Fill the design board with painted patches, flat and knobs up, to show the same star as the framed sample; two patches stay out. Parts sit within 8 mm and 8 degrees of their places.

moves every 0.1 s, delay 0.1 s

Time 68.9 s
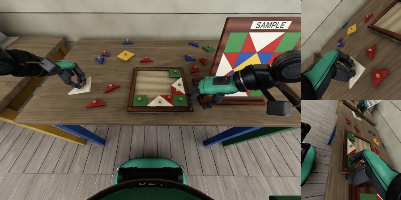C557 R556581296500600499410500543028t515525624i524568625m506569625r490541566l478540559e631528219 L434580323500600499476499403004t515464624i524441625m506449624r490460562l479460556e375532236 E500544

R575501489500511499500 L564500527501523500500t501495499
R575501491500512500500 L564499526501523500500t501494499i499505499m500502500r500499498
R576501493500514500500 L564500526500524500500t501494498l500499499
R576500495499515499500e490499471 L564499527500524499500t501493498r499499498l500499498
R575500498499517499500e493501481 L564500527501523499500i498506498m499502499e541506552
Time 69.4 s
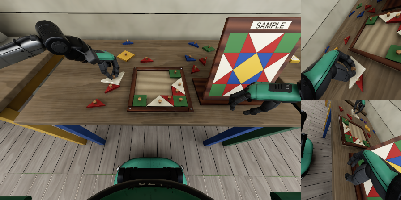C557 R593581291499600501420499560028t515525624i524568625m506569625r490541566l478540559e626525196 L466581336499600499439499421003t515464624i524442625m507449625r490458559l478459554e388538266 E500544

R574500501499518499500e496502491 L564500527501523499500e547504549
R574500505500519499500 L564499527501523500500e552503545
R573500510500519499500 L564500527501523499500e557504541
R571500518500520499500 L559499525501522499500
R568501526499519499500 L552501522501519499500
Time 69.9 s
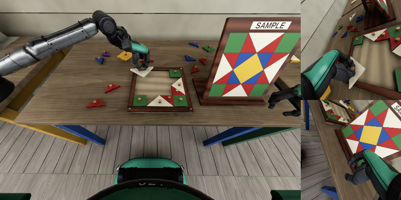C557 R630581294499600500443499582028t515525624i524568625m506569625r490541566l478540559e626526196 L498581349500600499413499452002t515463624i523442625m506451625r490458558l478459552e415540288 E500544

R561500539500518499500 L539504517501514500500
R551500551500515499500 L527508512501510500500
R533500563500509499500 L512507507
R516501570
R500504569500498498500 Lt502494498m501500500
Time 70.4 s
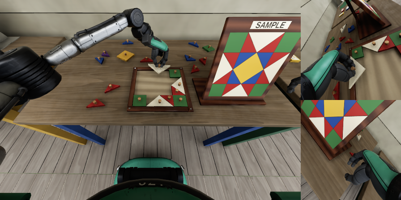C557 R655581316499600500464500593028t515525624i524568625m506569625r490541566l478540559e631529224 L513583355499600500405499470002t515463624i523442625m506451625r490458558l478459552e430541293 E500544

R491509561500496498500 Lt502495499i499505499l501500501
R488515546501495499500 L500500500500500499500r500500501l501501501
R489517531501496499500 Lm500499501
R493512516 Lt500495499i499506498
hold
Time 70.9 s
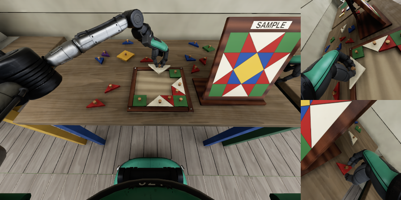C557 R652587340500600499458500591028t515525624i524568625m506569625r490541566l478540559e627534246 L513583356500600500405500469003t516463624i524441626m506450625r490458559l479459553e430541292 E500544

L499499499
hold
hold
hold
L499505502499495500500
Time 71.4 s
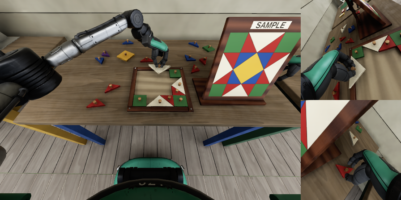C557 R652588341500600500458500591028t515525624i524568625m506569625r490541566l478540559e627534246 L513583356500600500405500469003t514464625i524442626m506450625r490458559l479460553e429541293 E500544

L498510504498490501500
L497513504498491501500
L499511502499495500500
L499510501
L500509500
